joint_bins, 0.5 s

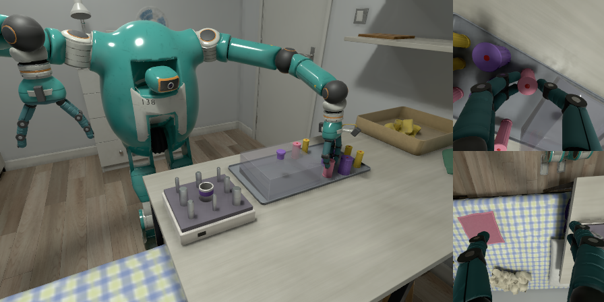R joints 83 88 -65 119 103 -89 -40, 377 -311 1034, 0 0 -100, 0 100 0, 126, tips 0 -75 146, 12 74 147, -12 74 147. L joints 62 67 -58 67 -99 76 -50, 542 466 862, 11 5 -99, 45 -89 0, 26, tips 0 22 146, 12 -21 147, -12 -22 147. Torso joints 487. Base. Camera 1099 -186 1310, -80 38 -46, 43 91 0

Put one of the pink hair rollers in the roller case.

128 128 128 128 128 128 128 255 128 128 128 128 128 128 128 128 128 152 134 131 148 131 158 134 17 128 121 125 128 134 126 128 134 126 128 128 128 128
